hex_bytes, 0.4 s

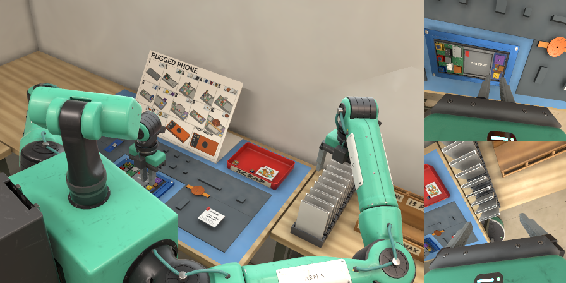R 376 759 881, 0 100 0, 72 0 -70, 110. L -162 944 1050, -1 100 0, 83 1 -56, 21. Base. Camera 996, 3 60 80, 100 -5 0

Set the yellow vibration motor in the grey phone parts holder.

80080080080080080000080982284E7EB8047F7CE8800800800
